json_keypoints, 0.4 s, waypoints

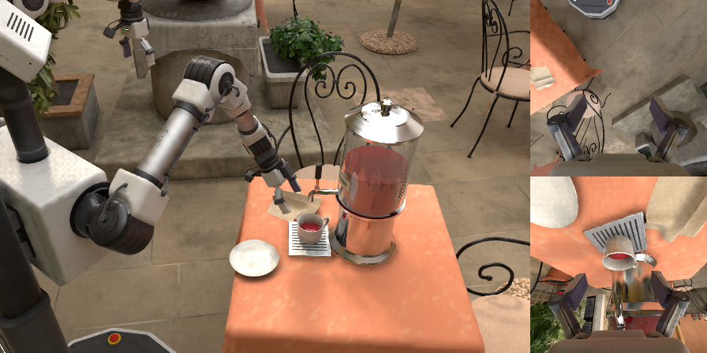R 598 -329 143, 15 -51 -85, 96 29 -1, 96. L 564 248 444, 0 0 -100, 0 100 0, 96. Camera -323 -917 1082, 63 48 -61, 61 -80 1
{"right": {"points": [580.8, -268.3, 244.9, 542.9, -346.3, 143.8, 653.5, -312.3, 142.3]}, "left": {"points": [564.0, 248.3, 564.1, 563.8, 306.4, 444.2, 563.8, 190.4, 444.1]}}

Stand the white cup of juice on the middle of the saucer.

{"right": {"points": [583.8, -267.5, 226.5, 545.6, -348.5, 127.8, 657.4, -318.6, 127.8]}, "left": {"points": [563.6, 248.7, 564.3, 563.5, 306.7, 444.3, 563.5, 190.7, 444.3]}}
